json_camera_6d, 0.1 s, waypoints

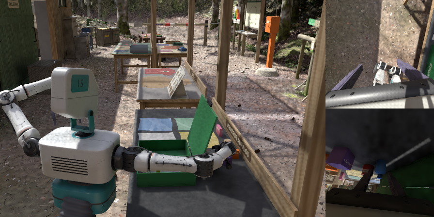R 255 291 1756, -32 32 89, -92 12 -38, 56. L -553 77 1734, -1 94 33, 96 -8 26, 128. Base. Camera 903, 1 -94 -33
{"right": {"position": [0.255, 0.291, 1.756], "rotation": [0.228, 0.939, -0.257, -0.918, 0.119, -0.377], "gripper": 0.056}, "left": {"position": [-0.553, 0.077, 1.734], "rotation": [-0.278, -0.320, 0.906, 0.961, -0.085, 0.264], "gripper": 0.128}, "base": [0.000, 0.000, 0.000]}

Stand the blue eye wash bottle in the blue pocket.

{"right": {"position": [0.252, 0.295, 1.764], "rotation": [0.232, 0.935, -0.270, -0.918, 0.118, -0.379], "gripper": 0.056}, "left": {"position": [-0.554, 0.077, 1.734], "rotation": [-0.278, -0.320, 0.906, 0.961, -0.085, 0.264], "gripper": 0.128}, "base": [0.000, 0.000, 0.000]}
